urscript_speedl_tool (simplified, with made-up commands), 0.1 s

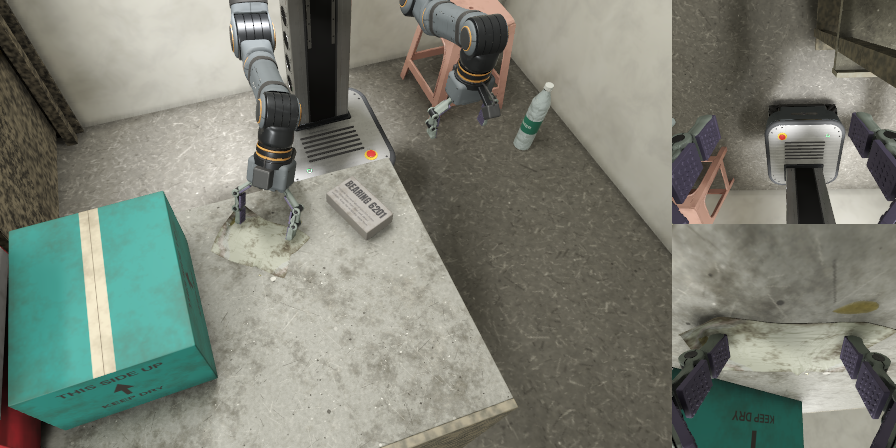R -133 800 512, -17 86 -48, 94 -1 -34, 96. L 261 762 739, 0 100 0, -95 0 -32, 106. Camera 1590, 1 84 55, 100 -1 0

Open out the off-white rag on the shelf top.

right: speedl(in_tool([0.006, -0.009, -0.005, 0.00, 0.00, 0.00]), a=5)
right: rq_move(24)
left: speedl(in_tool([0.000, 0.000, 0.000, 0.00, 0.00, 0.00]), a=5)
left: rq_move(0)
